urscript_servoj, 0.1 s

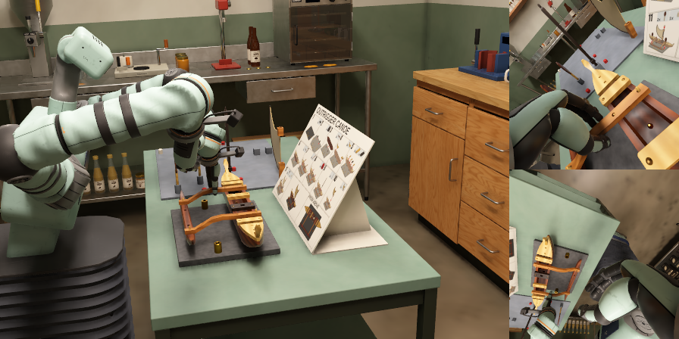R joints 66 124 -41 92 -59 123 -94, 404 -386 318, 31 93 -20, -42 -5 -90, 20, tips 13 23 105, 20 55 105, 5 56 105. L joints 127 23 -96 88 -124 137 -55, 467 3 91, 3 0 -100, 1 -100 0, 22, tips 12 -22 105, 20 -57 106, 5 -57 106. Torso joints 133. Base. Camera 329 -1427 626, 16 93 -32, 98 -19 -5
servoj([1.1606, 2.1624, -0.7209, 1.6004, -1.0309, 2.1498, -1.6396]) # right
rq_move(192) # right
set_thumb([0.013, 0.023, 0.105]) # right
set_index([0.020, 0.055, 0.105]) # right
set_middle([0.005, 0.056, 0.105]) # right
servoj([2.2091, 0.3959, -1.6717, 1.5378, -2.1582, 2.3992, -0.9642]) # left
rq_move(185) # left
set_thumb([0.012, -0.022, 0.105]) # left
set_index([0.020, -0.057, 0.106]) # left
set_middle([0.005, -0.057, 0.106]) # left
set_torso([0.133])
set_base([0.000, 0.000, 0.0000])

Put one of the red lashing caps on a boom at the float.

rq_move(191) # right
rq_move(176) # left
set_thumb([0.013, -0.021, 0.105]) # left
set_index([0.020, -0.058, 0.106]) # left
set_middle([0.005, -0.058, 0.106]) # left
set_base([0.000, 0.000, -0.0001])
